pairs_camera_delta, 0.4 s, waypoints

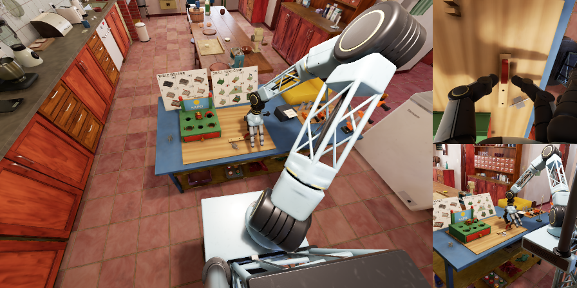R 232 -86 1004, 1 59 81, 20 79 -57, 27, tips 0 -26 176, 30 125 157, 0 24 178, -30 125 157. Base. Camera 860, 0 -57 -82

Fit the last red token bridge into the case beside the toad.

position x=-2 y=+10 z=+12 rotation rx=+0.2 ry=+0.2 rz=+0.2 grip=-1 thumb thumb_x=+0 thumb_y=+0 thumb_z=+0 index index_x=+0 index_y=+0 index_z=+0 middle middle_x=+0 middle_y=+0 middle_z=+0 ring ring_x=+0 ring_y=+0 ring_z=+0 | base forward=+0 left=+0 turn_left=+0.0
